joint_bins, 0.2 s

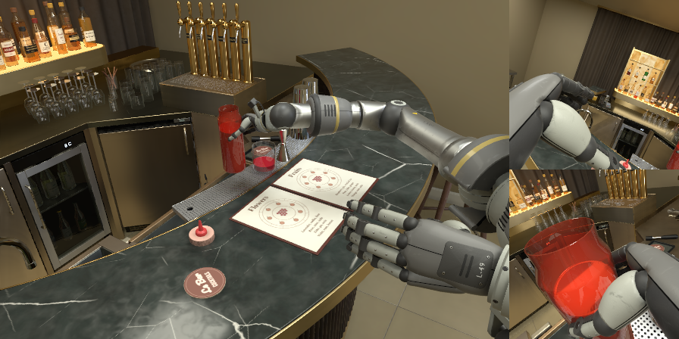R joints 71 91 -67 86 35 -58 133, 502 -715 1287, 81 -19 -56, -23 -97 0, 67, tips 11 2 105, 17 82 106, 3 81 105, -10 78 102, -24 79 90. L joints 63 34 -10 127 -104 73 -100, 426 71 1515, 3 -95 -32, -94 8 -32, 81, tips 13 10 103, 18 -89 104, 3 -89 105, -11 -90 102, -24 -88 86. Torso joints 368. Camera 638 391 1786, -16 -85 -50, -98 20 -5

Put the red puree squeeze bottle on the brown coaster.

130 127 133 143 132 122 122 166 128 128 128 128 128 128 128 128 128 127 127 129 128 128 128 128 128 128 128 128 128 128 255 128 128 128 128 128 128 128 128 128 128 128 128 128 128 128 128
